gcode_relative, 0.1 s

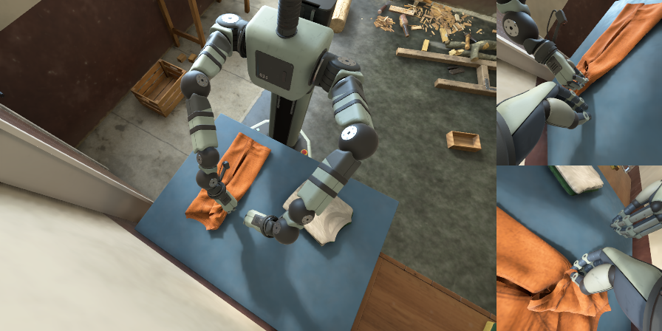R 571 61 865, -4 -23 -97, 24 94 -23, 0, tips 15 40 100, 21 50 105, 3 49 104, -11 46 102. L 585 194 919, -1 0 -100, -8 100 0, 4, tips 13 -31 105, 18 -48 105, 3 -48 106, -11 -48 102. Base. Camera 690 267 1748, -30 -23 -93, -51 86 -5

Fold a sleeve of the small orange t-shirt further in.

T1 G91 G1 X-0.4 Y-1.0 Z0.6 A0.1 B0.1 C0.0 S0.0
T1 M100 (ring) 0.5 -1.1 0.2
T2 G91 G1 X0.0 Y0.0 Z0.0 A0.0 B0.0 C0.0 S3.8
